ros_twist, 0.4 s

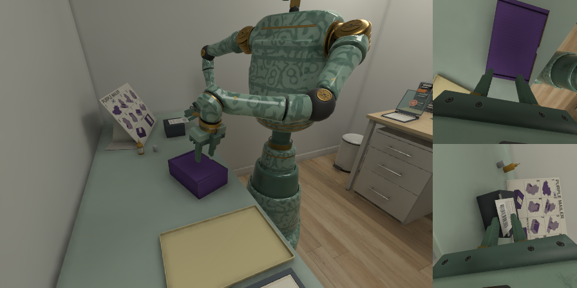R 303 -462 886, 94 -2 -34, 33 -9 94, 25. L 535 71 955, 1 -26 -97, -100 -6 1, 47. Base. Camera 863 581 1314, -53 -71 -46, -80 60 -1

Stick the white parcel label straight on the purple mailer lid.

right_twist: {linear: {x: -0.001, y: 0.000, z: 0.001}, angular: {x: 0.00, y: 0.00, z: 0.00}}
right_gripper: {position: 0.000}
left_twist: {linear: {x: 0.000, y: 0.000, z: 0.000}, angular: {x: 0.00, y: 0.00, z: 0.00}}
left_gripper: {position: 0.047}
cmd_vel: {linear: {x: 0.000, y: 0.000}, angular: {z: 0.000}}
